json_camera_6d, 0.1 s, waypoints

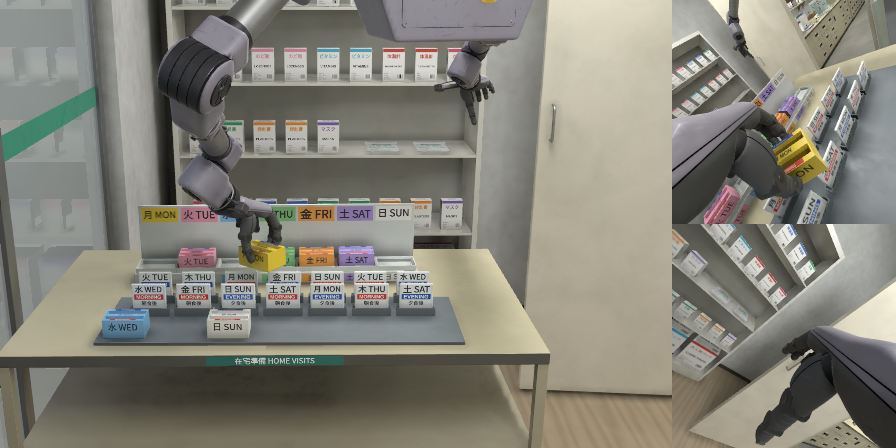R 402 -331 2389, 30 74 60, 16 -66 74, 96, tips 15 -12 123, 26 105 124, 5 106 125, -16 106 122, -40 102 103. L -151 52 1688, 12 89 43, -60 42 -69, 50, tips 15 -13 125, 23 -79 125, 5 -79 125, -12 -42 56, -28 -39 51. Base. Camera 700, 0 -95 -30
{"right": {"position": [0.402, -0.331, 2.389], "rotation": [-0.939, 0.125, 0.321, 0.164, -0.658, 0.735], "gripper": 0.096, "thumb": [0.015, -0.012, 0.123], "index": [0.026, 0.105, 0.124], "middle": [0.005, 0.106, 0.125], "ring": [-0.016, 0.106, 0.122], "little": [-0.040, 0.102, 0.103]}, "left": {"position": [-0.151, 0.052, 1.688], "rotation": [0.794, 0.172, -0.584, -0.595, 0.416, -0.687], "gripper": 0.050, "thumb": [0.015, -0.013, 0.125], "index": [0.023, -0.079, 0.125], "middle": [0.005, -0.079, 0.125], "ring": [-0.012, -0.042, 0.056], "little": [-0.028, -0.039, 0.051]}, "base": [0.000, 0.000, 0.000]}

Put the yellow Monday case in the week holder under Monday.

{"right": {"position": [0.402, -0.331, 2.388], "rotation": [-0.939, 0.125, 0.321, 0.164, -0.657, 0.735], "gripper": 0.096, "thumb": [0.015, -0.012, 0.123], "index": [0.026, 0.105, 0.124], "middle": [0.005, 0.106, 0.125], "ring": [-0.016, 0.106, 0.122], "little": [-0.040, 0.102, 0.103]}, "left": {"position": [-0.230, 0.036, 1.749], "rotation": [0.916, 0.118, -0.382, -0.393, 0.446, -0.804], "gripper": 0.036, "thumb": [0.016, -0.025, 0.123], "index": [0.022, -0.073, 0.125], "middle": [0.005, -0.073, 0.124], "ring": [-0.012, -0.042, 0.057], "little": [-0.027, -0.039, 0.052]}, "base": [0.000, 0.000, -0.001]}
